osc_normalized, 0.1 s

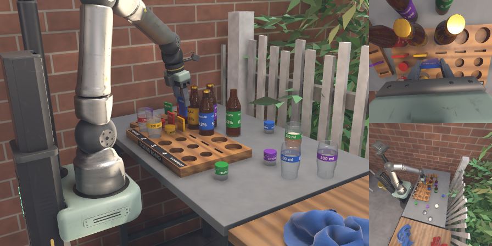R 425 176 158, 21 2 -98, 4 -100 -1, 47. Base. Camera -235 -1000 522, 47 83 -32, 86 -50 -3

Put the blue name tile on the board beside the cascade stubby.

[0.018, -0.058, -0.110, -0.006, 0.011, -0.014, 0.25, 0.000, 0.000, 0.000]
